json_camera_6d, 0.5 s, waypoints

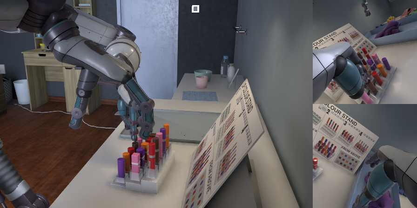R -88 37 587, 0 96 29, 97 7 -22, 119, tips 21 -14 152, 30 130 154, 6 130 155. L -63 93 919, 10 99 -4, -52 9 85, 0, tips 30 -55 100, 26 -59 153, 9 -55 94. Base. Camera 462, 0 -96 -30
{"right": {"position": [-0.088, 0.037, 0.587], "rotation": [0.228, -0.285, 0.931, 0.974, 0.066, -0.218], "gripper": 0.119, "thumb": [0.021, -0.014, 0.152], "index": [0.030, 0.130, 0.154], "middle": [0.006, 0.130, 0.155]}, "left": {"position": [-0.063, 0.093, 0.919], "rotation": [-0.848, 0.069, -0.526, -0.520, 0.087, 0.850], "gripper": 0.000, "thumb": [0.030, -0.055, 0.100], "index": [0.026, -0.059, 0.153], "middle": [0.009, -0.055, 0.094]}, "base": [0.000, 0.000, 0.000]}

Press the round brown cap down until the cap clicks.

{"right": {"position": [-0.088, 0.038, 0.587], "rotation": [0.228, -0.287, 0.930, 0.974, 0.067, -0.218], "gripper": 0.119, "thumb": [0.021, -0.014, 0.152], "index": [0.030, 0.130, 0.154], "middle": [0.006, 0.130, 0.155]}, "left": {"position": [-0.060, 0.101, 0.932], "rotation": [-0.847, 0.069, -0.527, -0.521, 0.080, 0.850], "gripper": 0.000, "thumb": [0.030, -0.054, 0.100], "index": [0.026, -0.061, 0.154], "middle": [0.009, -0.055, 0.093]}, "base": [0.000, 0.000, 0.000]}
